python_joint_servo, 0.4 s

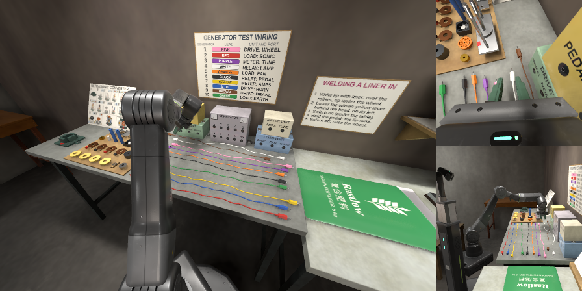R joints 40 44 49 35 70 -68, 624 -394 81, 57 22 -79, 35 -94 0, 26. Torso joints 240. Base. Head -42 34. Camera -103 -61 500, 61 -55 -57, -67 -74 0
arm.servo_j([0.704, 0.766, 0.858, 0.603, 1.225, -1.192])
arm.gripper.move(0.026)
torso.move(0.240)
base.move(0.000, 0.000, 0.000)
head.move(-0.739, 0.601)

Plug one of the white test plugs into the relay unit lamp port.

arm.servo_j([0.698, 0.786, 0.861, 0.616, 1.204, -1.203])
